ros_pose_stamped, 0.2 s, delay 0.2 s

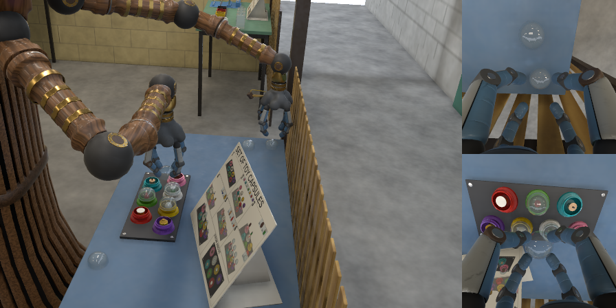R 463 -85 141, 1 0 -100, 68 74 1, 46, tips 0 -32 179, 34 0 179, 0 33 179, -33 0 178. L 845 368 84, -1 -1 -100, -70 71 0, 69, tips 0 44 179, 44 0 179, 0 -45 179, -45 0 179. Base. Camera 668 -1421 950, 0 87 -49, 100 2 5
right_pose: {position: {x: 0.4626, y: -0.0849, z: 0.1410}, orientation: {x: 0.363, y: 0.932, z: 0.005, w: 0.006}}
right_gripper: {position: 0.0459}
right_thumb: {thumb_x: 0.0000, thumb_y: -0.0321, thumb_z: 0.1786}
right_index: {index_x: 0.0337, index_y: -0.0002, index_z: 0.1785}
right_middle: {middle_x: -0.0001, middle_y: 0.0334, middle_z: 0.1787}
right_ring: {ring_x: -0.0330, ring_y: 0.0001, ring_z: 0.1781}
left_pose: {position: {x: 0.8448, y: 0.3680, z: 0.0841}, orientation: {x: 0.381, y: -0.925, z: 0.002, w: 0.006}}
left_gripper: {position: 0.0694}
left_thumb: {thumb_x: 0.0000, thumb_y: 0.0445, thumb_z: 0.1791}
left_index: {index_x: 0.0444, index_y: 0.0001, index_z: 0.1787}
left_middle: {middle_x: 0.0001, middle_y: -0.0445, middle_z: 0.1791}
left_ring: {ring_x: -0.0446, ring_y: 0.0001, ring_z: 0.1788}
base: {forward: 0.0000, left: 0.0000, turn_left: 0.000}

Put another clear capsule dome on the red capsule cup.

right_pose: {position: {x: 0.4079, y: -0.1626, z: 0.1225}, orientation: {x: 0.355, y: 0.935, z: 0.000, w: 0.003}}
right_gripper: {position: 0.0311}
right_thumb: {thumb_x: 0.0000, thumb_y: -0.0241, thumb_z: 0.1751}
right_index: {index_x: 0.0229, index_y: -0.0001, index_z: 0.1745}
right_middle: {middle_x: 0.0005, middle_y: 0.0215, middle_z: 0.1736}
right_ring: {ring_x: -0.0234, ring_y: -0.0001, ring_z: 0.1743}
left_pose: {position: {x: 0.8448, y: 0.3691, z: 0.0838}, orientation: {x: 0.382, y: -0.924, z: 0.000, w: 0.000}}
left_gripper: {position: 0.0695}
left_index: {index_x: 0.0445, index_y: 0.0001, index_z: 0.1787}
left_middle: {middle_x: 0.0001, middle_y: -0.0444, middle_z: 0.1789}
left_ring: {ring_x: -0.0446, ring_y: 0.0001, ring_z: 0.1786}
